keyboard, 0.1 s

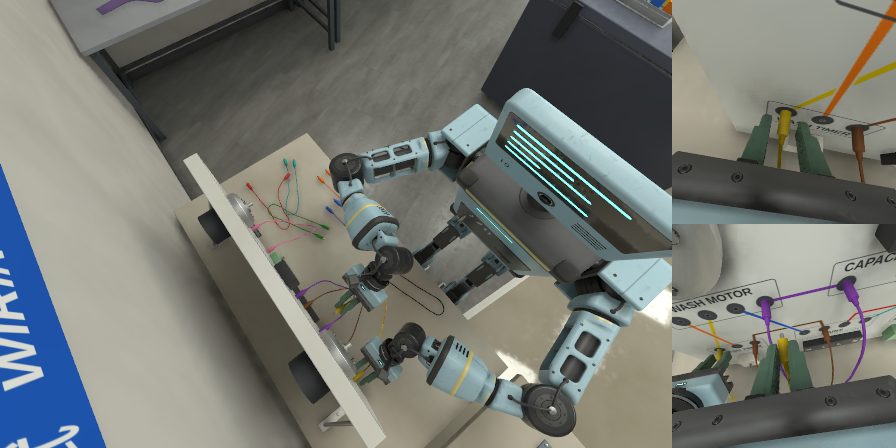R 9 851 100, -60 67 -44, -60 0 80, 12. L 59 990 -75, -60 67 -45, -60 0 80, 30. Base. Camera 1133, -1 93 37, 100 1 0

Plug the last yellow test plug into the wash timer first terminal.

R> x11 L> d7 r7 w3
